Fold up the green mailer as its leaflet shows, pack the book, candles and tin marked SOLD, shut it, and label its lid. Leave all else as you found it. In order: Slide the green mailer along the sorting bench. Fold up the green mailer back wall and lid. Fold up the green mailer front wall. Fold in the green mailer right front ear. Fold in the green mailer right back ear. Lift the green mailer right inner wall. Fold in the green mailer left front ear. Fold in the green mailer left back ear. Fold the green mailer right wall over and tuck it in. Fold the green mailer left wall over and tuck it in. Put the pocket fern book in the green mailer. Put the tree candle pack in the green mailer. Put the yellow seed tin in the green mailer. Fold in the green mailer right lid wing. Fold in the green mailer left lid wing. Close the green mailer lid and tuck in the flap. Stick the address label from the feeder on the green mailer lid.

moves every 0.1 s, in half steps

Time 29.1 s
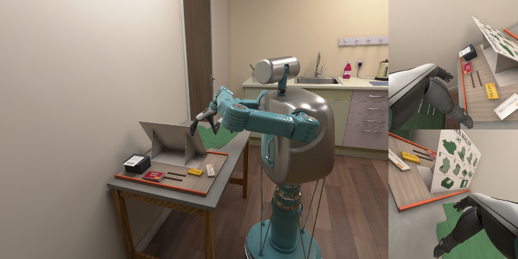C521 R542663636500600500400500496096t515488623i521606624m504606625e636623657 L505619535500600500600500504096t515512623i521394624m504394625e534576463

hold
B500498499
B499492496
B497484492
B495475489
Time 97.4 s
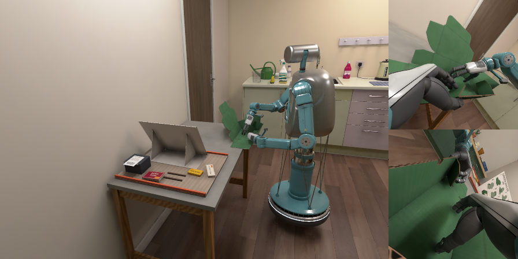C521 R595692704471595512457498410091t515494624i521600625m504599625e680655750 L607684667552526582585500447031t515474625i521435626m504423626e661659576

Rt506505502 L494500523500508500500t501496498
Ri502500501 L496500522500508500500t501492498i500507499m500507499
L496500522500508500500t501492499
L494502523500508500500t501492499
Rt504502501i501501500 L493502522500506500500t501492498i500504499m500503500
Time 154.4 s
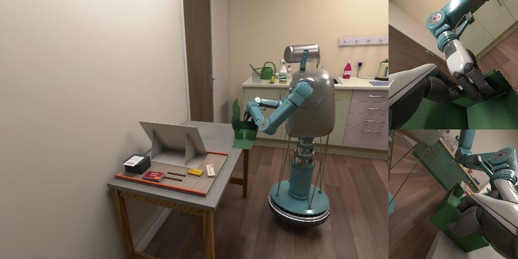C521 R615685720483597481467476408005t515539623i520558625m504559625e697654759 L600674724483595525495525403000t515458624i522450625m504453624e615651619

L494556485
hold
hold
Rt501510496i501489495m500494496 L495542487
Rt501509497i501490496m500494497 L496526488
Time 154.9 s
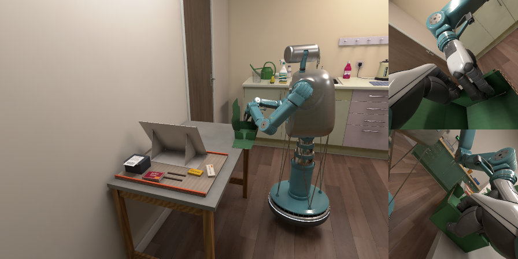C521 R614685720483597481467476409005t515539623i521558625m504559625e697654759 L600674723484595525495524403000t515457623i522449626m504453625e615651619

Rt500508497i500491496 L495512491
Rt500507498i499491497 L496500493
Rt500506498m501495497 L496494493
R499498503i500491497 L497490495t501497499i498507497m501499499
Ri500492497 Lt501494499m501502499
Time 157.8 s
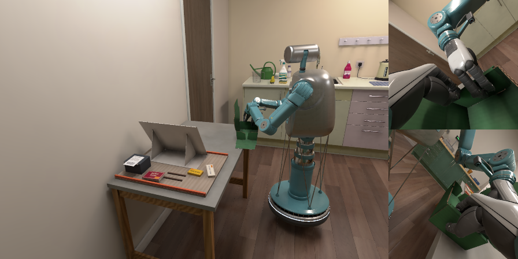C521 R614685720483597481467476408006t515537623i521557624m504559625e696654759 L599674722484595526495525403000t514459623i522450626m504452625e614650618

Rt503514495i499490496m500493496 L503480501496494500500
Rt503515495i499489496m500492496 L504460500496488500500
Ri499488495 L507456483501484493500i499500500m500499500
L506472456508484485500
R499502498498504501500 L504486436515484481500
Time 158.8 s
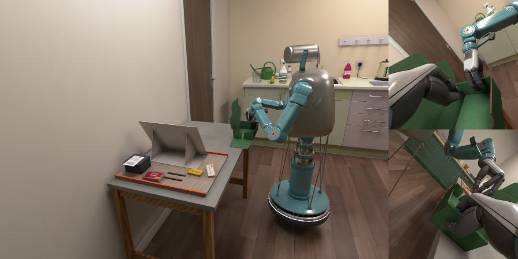C521 R614685720482597482459476412005t515538623i521557625m504558625e699655758 L602664698501591541527539412000t514460624i521452625m504451625e624656593

R499500498500506500500 L503496421522484477500
R499500498500506500500 L502496424522486477500i500499500
L502496428518486479500
R500500500498502501500 L502496436516488480500
L502500458511492487500
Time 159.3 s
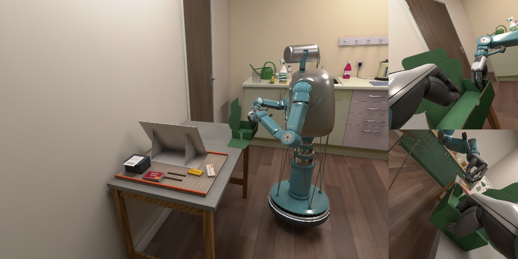C521 R614685720481597483455476414005t515538623i521557625m504559625e700655757 L603662679512580558547547425000t514460624i521452625m504451625e636652569

L500502479505496493500
Li500498500
L500500500
L500500500i501498500
Lt500498499
L499502494t500499499i501496501m500499500
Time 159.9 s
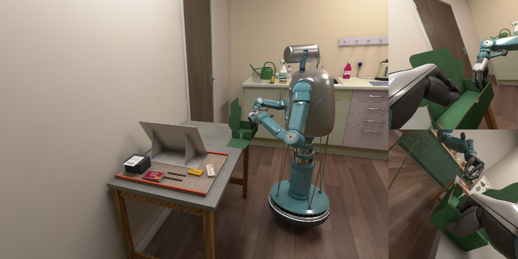C521 R614685720481597483455476414005t515538623i521557625m504558625e701655757 L603662677514579560550547427000t514460623i522452625m504451625e637650565

R500500500500498500500 L487508464501500493500t500506500i501489503m500492501e499472464
R502500499500496500500 L476514429501500486500t500520501i501476503m500482502e492440430
R502500499500494500500 L471518411502498483500t500528501i501471502m500474501
R500500500500494500500 L470520410502498483500t501523500i500474498
R500500500500494500500 L469524412508498485500i499485497m500487499e521454455
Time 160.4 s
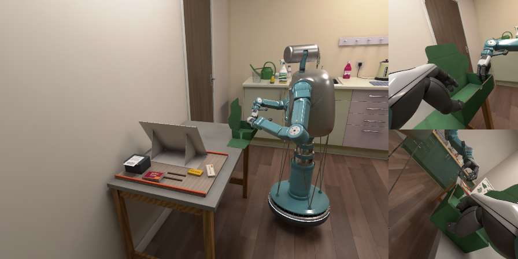C521 R614685720482597482458476412005t516538623i521557625m504558624e700655758 L598665659522576561555542428043t514484624i523425628m504427626e635635550

R500500500500494500500 L471530416513498486500t501504500m500492499e555504484
L474538418524498489500
L477544419531498495500
L480546425535496497500i500500499
L483544434532496496500t500499500i499501499m500499500
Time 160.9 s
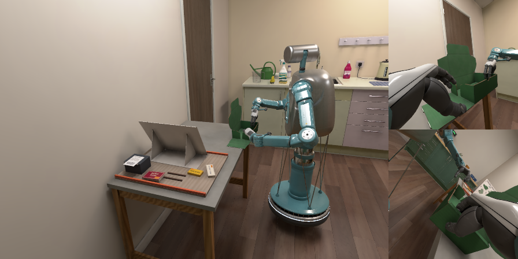C521 R614685720482597482461476411004t516538623i521557625m504558624e699655758 L591675637525559577561553440055t515489624i522418626m504419625e653644553

L492530459521498498500
L498514483511500499500
L500504496
L500502500
Rt501515495
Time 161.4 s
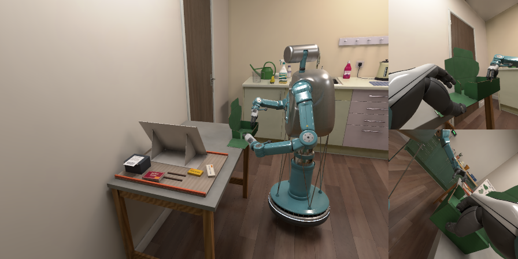C521 R614685720482597482461476411004t516538623i521557625m504558624e699655758 L590678631524550583562558447054t515488624i521419625m504419625e655648558

hold
hold
R502500499500496500500
R502500499500492500500
R499500498498492501500
R499500498498492501500
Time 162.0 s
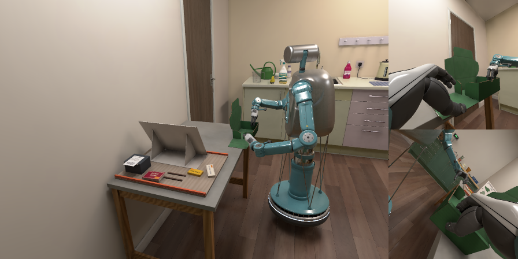C521 R614685719483597481465476410004t516538623i521558625m504558624e698654758 L590678632525550583562558447054t515488624i521419625m504419625e654648558

R501500497500492500500
R501500497500494500500
R500500500500496500500
R500500500
hold
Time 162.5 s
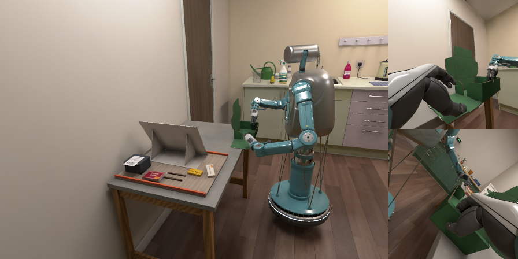C521 R615685719484597480469476408004t516538623i521558625m504558624e696654759 L590678632525550583562558447054t515488624i521419625m504419625e654648558

hold
Rt500508498i500494498m500497499 L499514485509494488500
Rt500501500i500499500m500499500 L498526471516490475500
Rt500499500i500501500m500501500 L498532467520488469500
Rt500498500i500501500m500502500 L498532467519486467500
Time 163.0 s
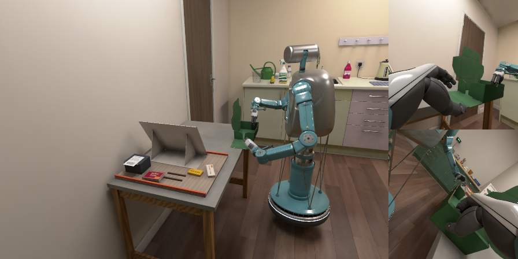C521 R615685719484597480469476408008t516537624i521559625m504559625e696654759 L590683626526535590575551458054t515488624i521419625m504419625e656651561

Ri500502499m500502499 L497532465517486468500
Rt500497500i500503500m500503500 L500532466518488470500e509520525
Rt500489500i500510500m500508500 L497536470518488470500e506524536
R500496500t500483500i500515500m500514500 L497542477517488473500e497526540
R500472500t500481500i500518500m500515500 L494558489515494481500
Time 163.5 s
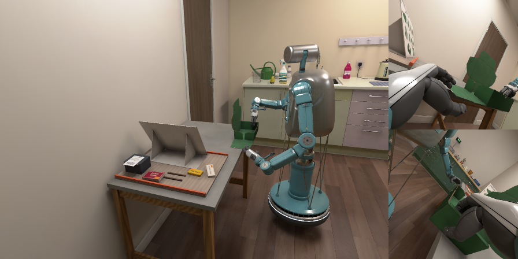C521 R615684719484597480469476408032t515524624i521572625m504570625e696654759 L589693619522513597591535475054t515488624i521419625m504419625e657656568

R498448501t500481500i500518500m500517500 L492574502512498489500
R496440500t500481500i500518500m500519500 L492556506509500495500
R492442498t500482500i500516500m500520500 L497528504504500498500
R481452490509504504500t500485500i500513500m500516500 L500510500
R468466483521508509500 L500504500
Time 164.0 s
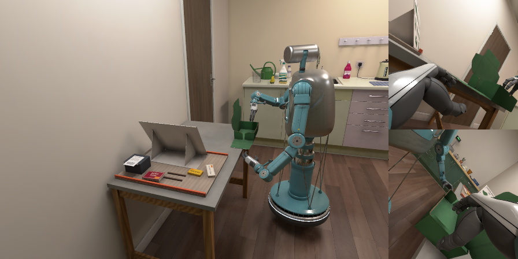C521 R611670718481597485467480408086t515497624i521598625m504598625e691651762 L588702620522507597592533477054t515488624i521419625m504419625e646659577

R457480475529512512500e457500482
R450488470531514511500
R447498465526512511500
R449512459522510511500
R455530454514506506500
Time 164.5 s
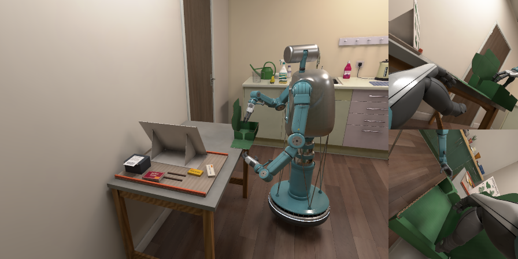C521 R598670710472595511459498409090t515495624i521599625m504600625e679652755 L588702620522507597592533477054t515488624i521419625m504419625e646659578

R462544450
R474534464
R488518482
R497506495
hold
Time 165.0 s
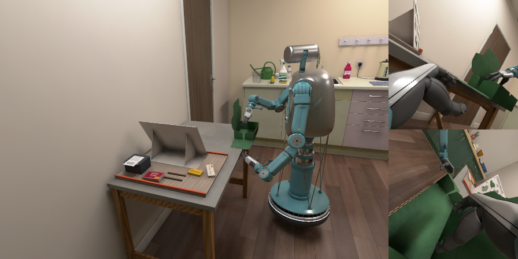C521 R593676703472595512458499409090t515495624i521599625m504600625e675653749 L588702620522507597592533477054t515488624i521419625m504419625e646659577

hold
R500536500 L508500514
R500568500 L516498530
R503568501 L518498538
R502548499 L517500536
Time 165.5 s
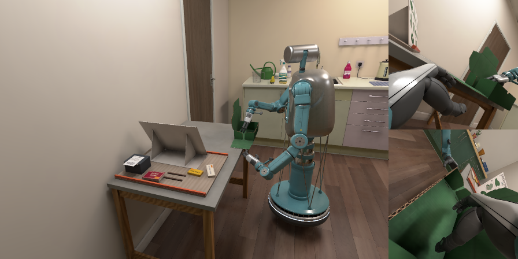C521 R593686703472595512458499409090t515495624i521599625m504600625e678655747 L590702625522507597592533477054t515488624i521419625m504419625e650660578

R500534500 L511500521
R500526500 L505496509
R500522500 L502474508500500509500
R500522500 L504450512497502520500
R501522502 L501438511496504530500e528492476
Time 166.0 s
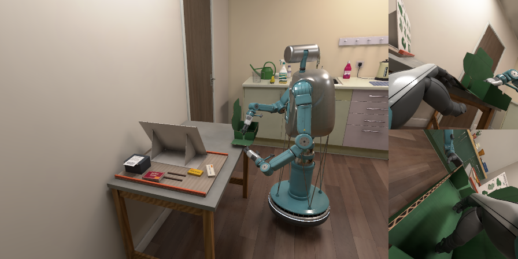C521 R593692703471595511458498409091t514494624i520598625m504600625e680656747 L592695629522511597588541476054t515488624i521419625m504419625e657660577

Ri501501500 L497438511497504536500e515492478
Ri502501500 L495442516498506538500
L498444522498508538500i501499500
Rt502502501i503502500 L499446528499510537500
L500450534499512537500i501498501
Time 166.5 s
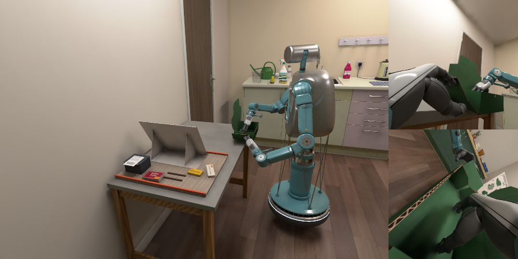C521 R593692703471595511458498409091t514493624i520598625m504600625e680656747 L592681634523521595569565469054t515488624i521420625m504419625e658659574

L499454541499512537500
Ri503502500 L500458546498512538500
L499460553498512538500
Rt502502501i503503500 L501466556497512536500
L503470560494510535500
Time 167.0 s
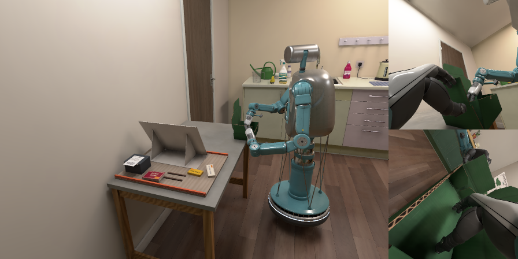C521 R593692703471595511458498409090t515494625i521598626m504600625e680656747 L593670646524532592539583461054t515488624i521419626m504419625e654660578

L506476562491512534500i500499499
Rt501501500m501499500 L506482562488512533500e471500509
Rt501504501i501498501m501498501 L507488560486512533500
R502522504t501508502i500494502m500496501 L507494551480510531500i500498500
Rt501510502i500493501 L507498542474508528500
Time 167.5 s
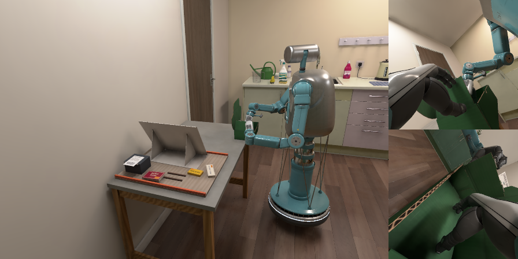C521 R593692703471595512458498409090t514494625i520601626m504597626e679656746 L595667663520553582505584445054t515488624i521418625m504419625e647660580

Rt501511502i500492501m500497500 L505502531470506525500
Rt501514502i501490502m500498500 L504504525470504521500
Rt502513502i501490502 L504506520467502518500
Rt502511502i501491502 L502508517466500516500i499500500
Rt502508501i501493501m500501499 L503510514465498514500
